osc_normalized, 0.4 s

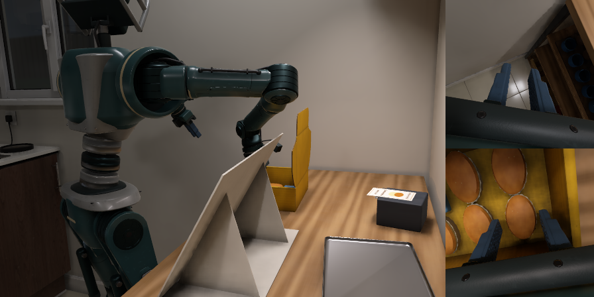R 409 -259 44, 11 -21 -97, -88 -47 0, 53. L 510 221 169, 57 -9 -82, -16 -99 0, 26. Base. Camera -491 -1094 431, 64 74 -20, 75 -66 -4

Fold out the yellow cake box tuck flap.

[-0.009, 0.092, 0.442, 0.000, 0.000, 0.000, 0.04, 0.000, 0.000, 0.000, 0.000, 0.000, 0.000, 0.54, 0.000, 0.000, 0.000]
